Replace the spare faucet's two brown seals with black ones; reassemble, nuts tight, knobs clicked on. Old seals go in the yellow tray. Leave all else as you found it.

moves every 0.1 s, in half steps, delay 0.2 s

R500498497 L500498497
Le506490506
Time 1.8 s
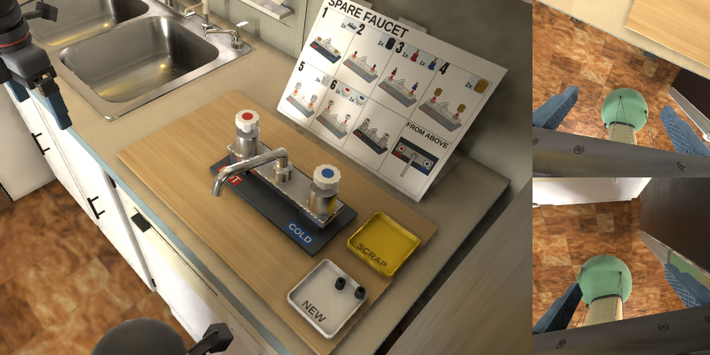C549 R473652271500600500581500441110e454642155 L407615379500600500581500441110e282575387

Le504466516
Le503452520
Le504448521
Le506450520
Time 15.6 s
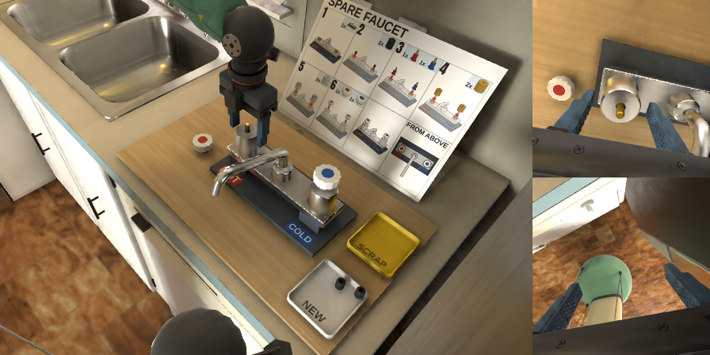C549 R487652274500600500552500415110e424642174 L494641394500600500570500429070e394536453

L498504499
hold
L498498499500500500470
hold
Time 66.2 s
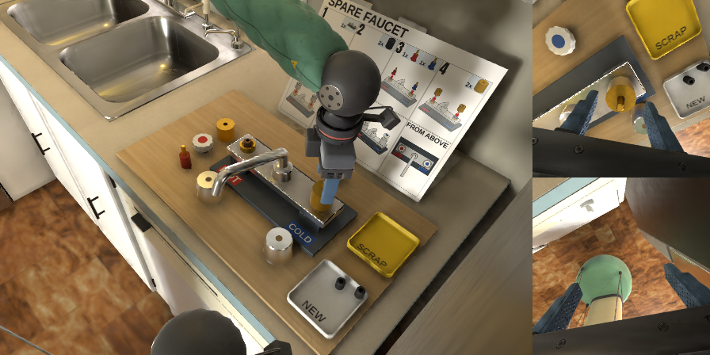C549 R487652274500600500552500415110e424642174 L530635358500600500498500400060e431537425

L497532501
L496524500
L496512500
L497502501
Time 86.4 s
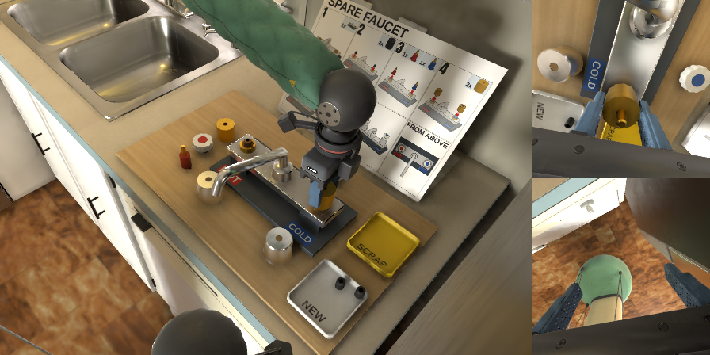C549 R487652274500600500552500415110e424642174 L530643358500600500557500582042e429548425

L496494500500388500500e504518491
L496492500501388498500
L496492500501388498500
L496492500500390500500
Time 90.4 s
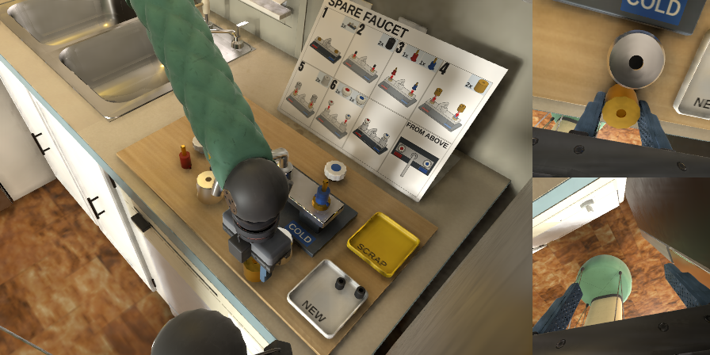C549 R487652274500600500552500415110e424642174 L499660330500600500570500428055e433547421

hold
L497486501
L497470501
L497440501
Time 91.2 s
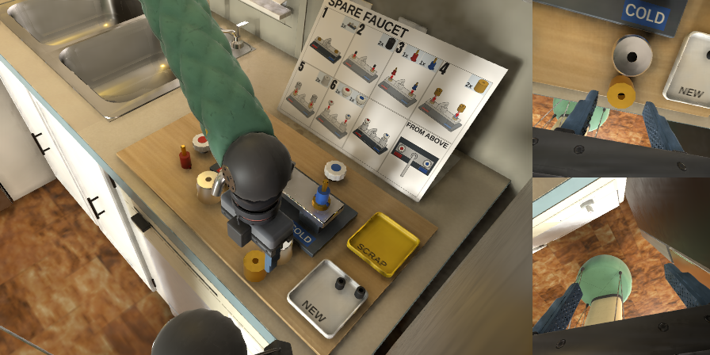C549 R487652274500600500552500415110e424642174 L500646331500600500570500429060e432540424

L565472563
L579488577
L581496578
L576498572
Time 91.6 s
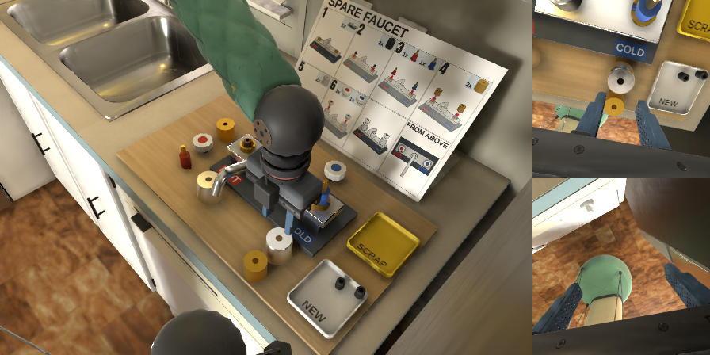C549 R487652274500600500552500415110e424642174 L511636341500600500570500429040e431532426

L566496561
L545494544
L522496526
L506498511
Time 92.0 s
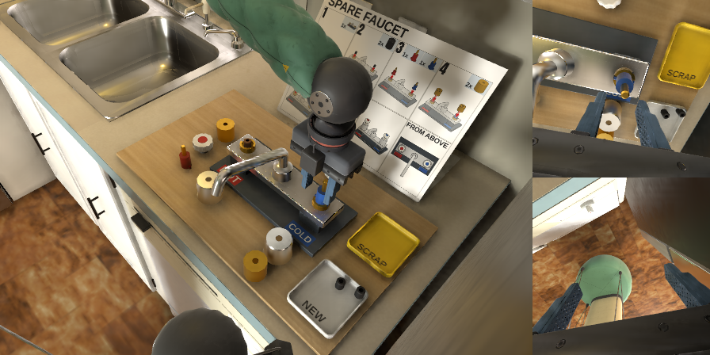C549 R487652274500600500552500415110e424642174 L528636356500600500570500429040e432534425

hold
L497496501
hold
hold
hold
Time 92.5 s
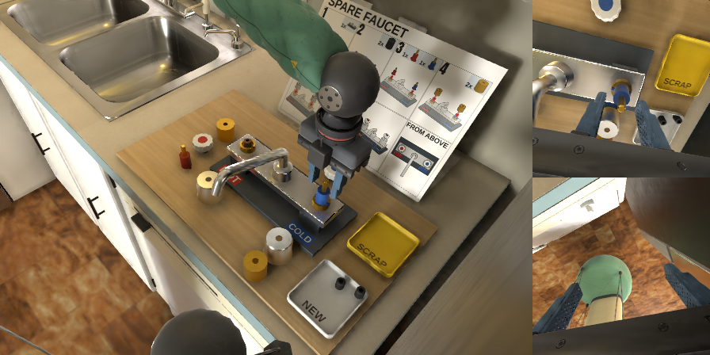C549 R487652274500600500552500415110e424642174 L530636358500600500570500429040e432534425

L496508500
L496518498
L498524499
L497524501
L496520500
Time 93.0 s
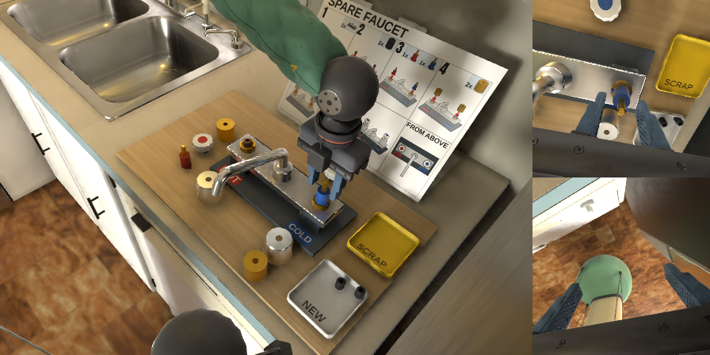C549 R487652274500600500552500415110e424642174 L530638358500600500570500429040e432535424

L497510501e509510489
L497502501
hold
hold
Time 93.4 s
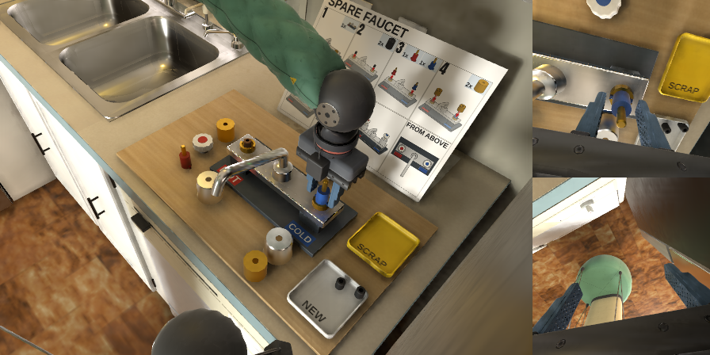C549 R487652274500600500552500415110e424642174 L530643358500600500570500429040e433538423

L497496501500500500472
hold
hold
hold
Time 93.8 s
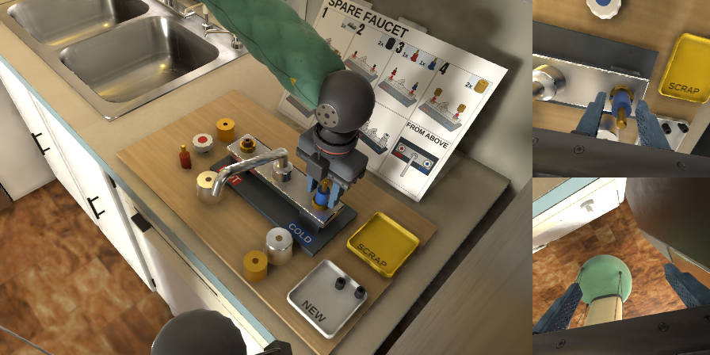C549 R487652274500600500552500415110e424642174 L530643358500600500570500429037e433537423

hold
hold
L496484498
L498468499
L497452501
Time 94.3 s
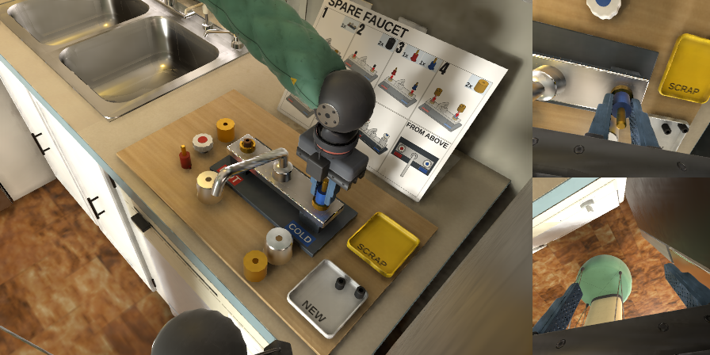C549 R487652274500600500552500415110e424642174 L530643358500600500570500429022e433537423

L500446504
L518458518
L541482536
L565508552
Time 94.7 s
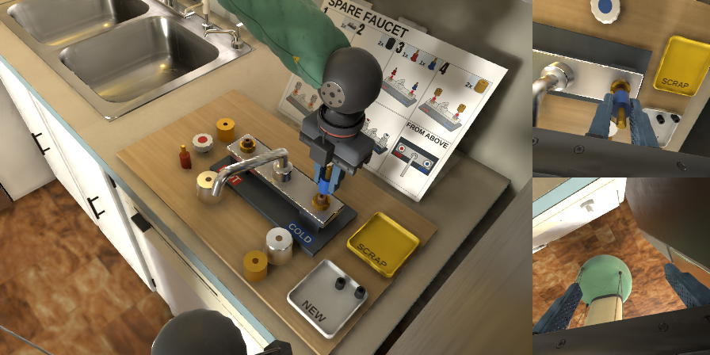C549 R487652274500600500552500415110e424642174 L531633358500600500570500428022e432533425

L580526563
L580552563
L569578554
L541586536
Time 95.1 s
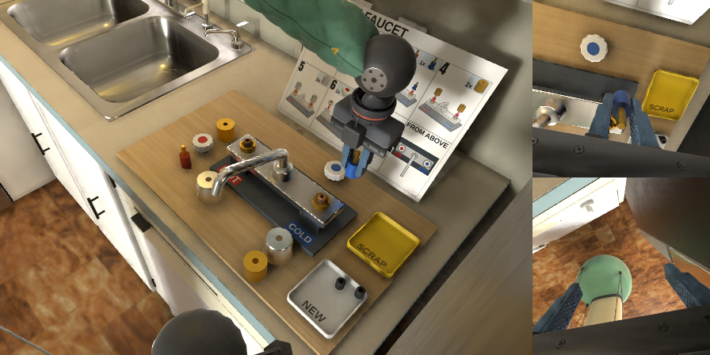C549 R487652274500600500552500415110e424642174 L547637370499600499570500429022e436536420

L517578518
L501562507
L495544502
L496522498
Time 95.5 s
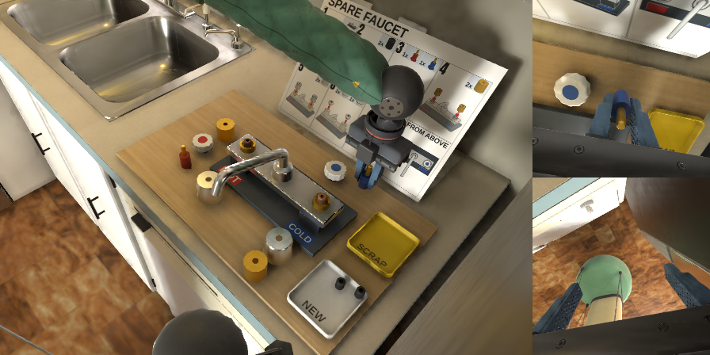C549 R487652274500600500552500415110e423642174 L555655377500600500570500429022e441549410

L496512498500500500518
hold
L497498501
hold
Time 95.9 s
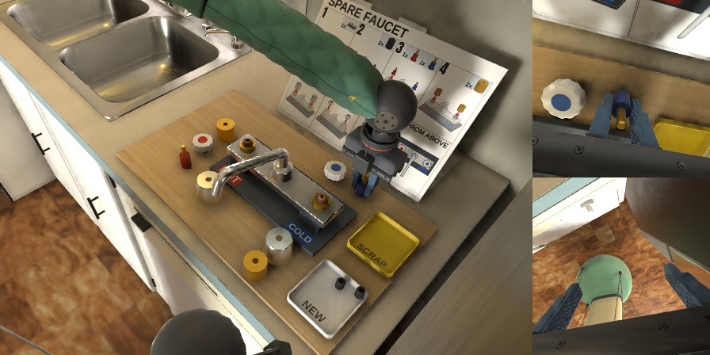C549 R487652274500600500552500415110e423642174 L555660377500600500570500429040e442554407

hold
hold
L496486500
L496470500
L497440501e509472499
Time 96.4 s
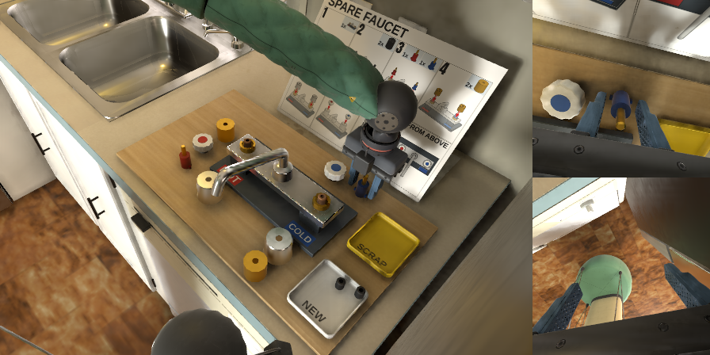C549 R487652274500600500552500415110e423642174 L555660377500600500570500429040e442554407

L493418497500500500488
L476418484
L456438469
L435462454
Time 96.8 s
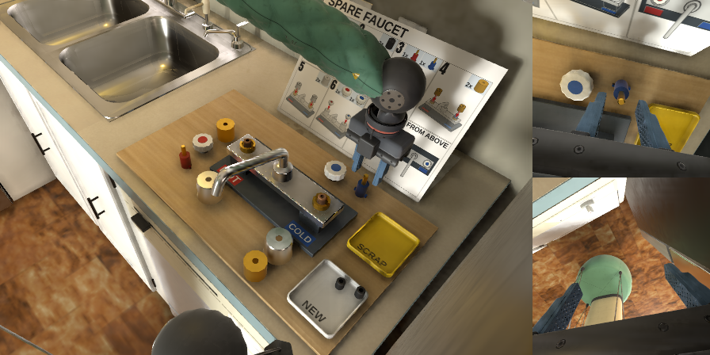C549 R487652274500600500552500415110e423642174 L554647376500600500570500429040e441546411

L416482440
L413496437
L424498443
L445498460
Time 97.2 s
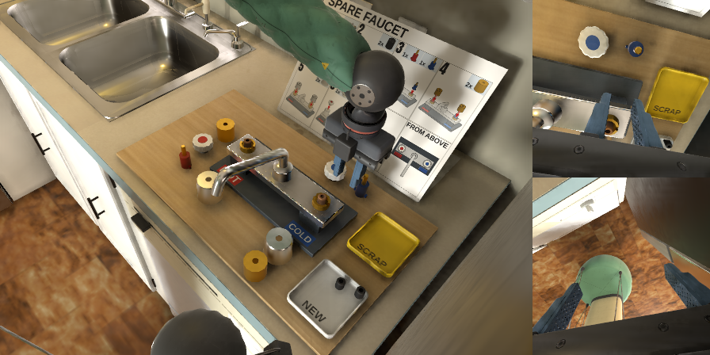C549 R487652274500600500552500415110e423642174 L539641365500600500570500429028e436538420

L470500479
L486500492
hold
hold
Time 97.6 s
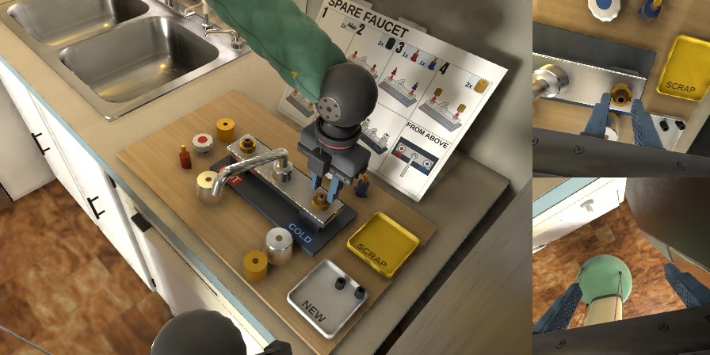C549 R487652274500600500552500415110e423642174 L530641358500600500570500429028e433537424

hold
L497506501
L498516499e510514487
L498516499
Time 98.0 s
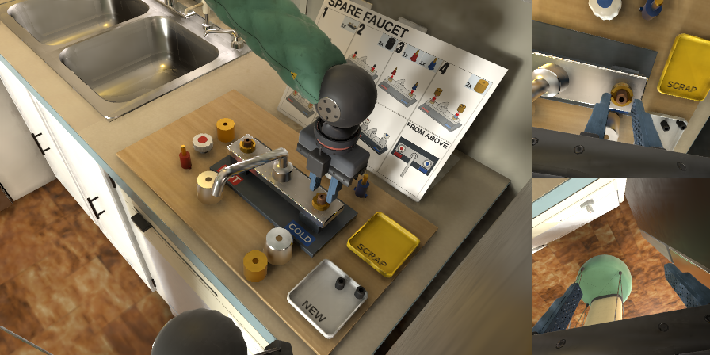C549 R487652274500600500552500415110e424642174 L530641358500600500570500429028e432537424

L498508499
hold
hold
L497496501500500500480
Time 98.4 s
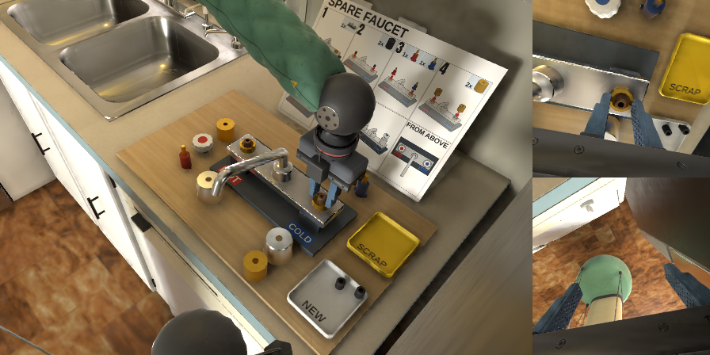C549 R487652274500600500552500415110e424642174 L530645358500600500570500429028e433538423

hold
hold
hold
hold
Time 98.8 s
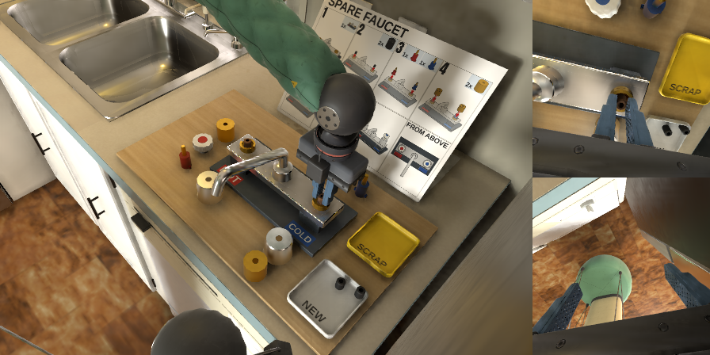C549 R487652274500600500552500415110e424642174 L530644358500600500570500429012e433538423

hold
L496484500
L496470500
L497466501
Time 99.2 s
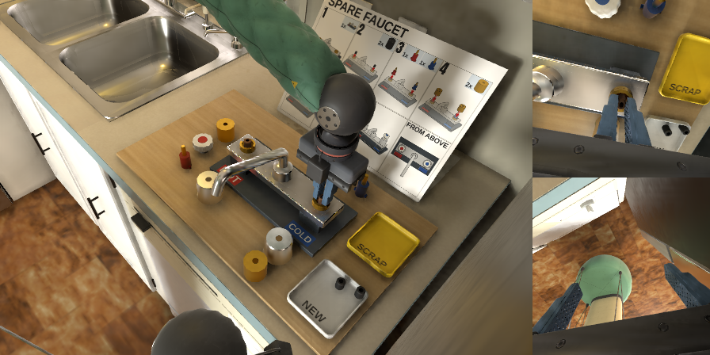C549 R487652274500600500552500415110e424642174 L530644358500600500570500429011e433538423

L503472499
L527482492
L554492483
L580498474
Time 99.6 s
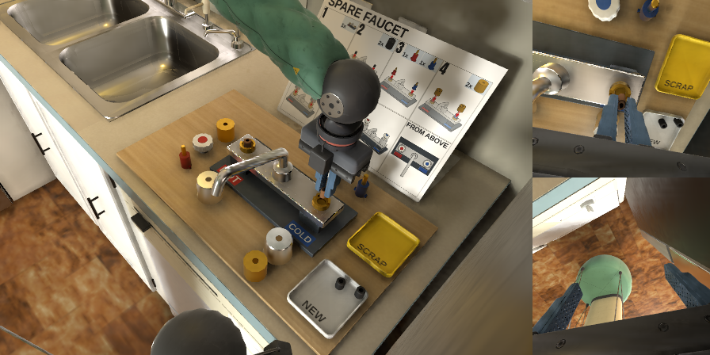C549 R486652274500600500552500415110e424642174 L533638357500600500570500429011e435535422

L597504468
L597522468
L587544473
L552564484
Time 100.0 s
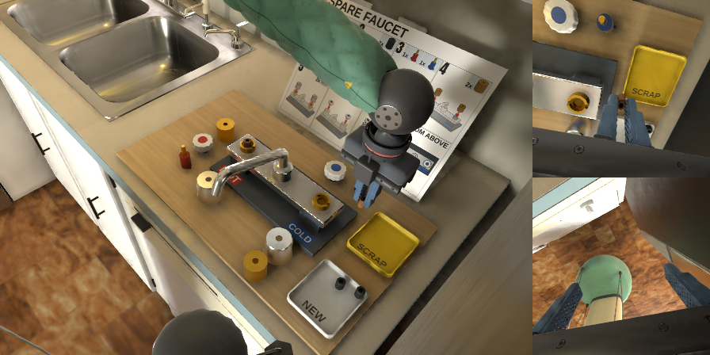C549 R487652274500600500552500415110e424642174 L553640351499600500570501429011e447541405

L524570495
L506562502
L497546503
L495528502
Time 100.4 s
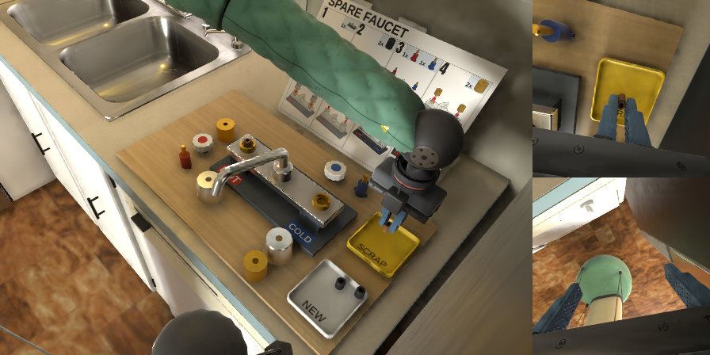C549 R487652274500600500552500415110e424642174 L561654348499600500570501429011e451550394

L496512500501500498517
hold
L498498499
hold
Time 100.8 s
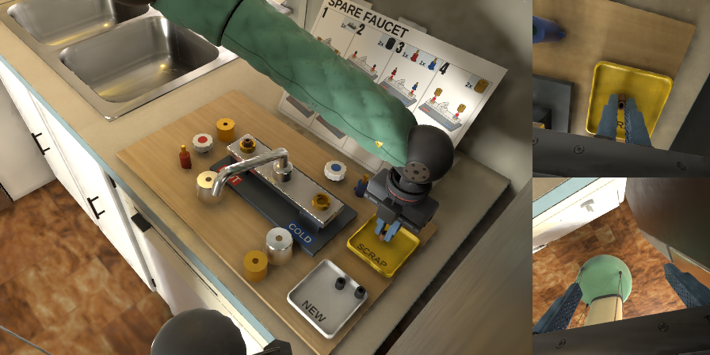C549 R487652274500600500552500415110e424642174 L561659348500600500570500429028e451554391

hold
hold
hold
L496482500
L496470500
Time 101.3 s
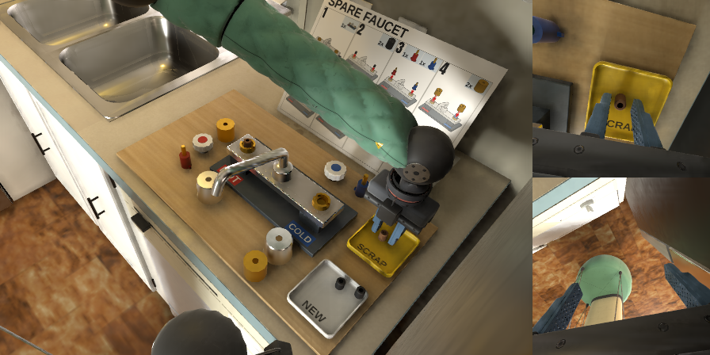C549 R487652274500600500552500415110e424642174 L561660348500600500570500429028e451555391

L497466501
L493474495500504500500
L482484475500520500500
L468494450500536500500
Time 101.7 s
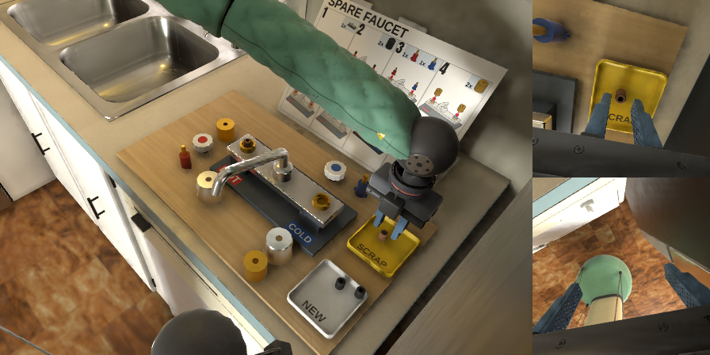C549 R487652274500600500552500415110e424642174 L561655348500600500570500428028e451552393

L453496425500544500500
L444496408500546500500e512496481
L443496406500546500500
L448498414500544500500
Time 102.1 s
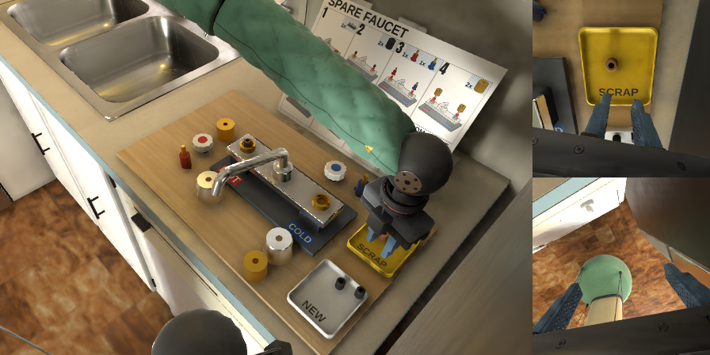C549 R487652274500600500552500415110e424642174 L552654333500600500544500410028e452549394

L463504442500528500500
L480510470
L489508489
L494502498
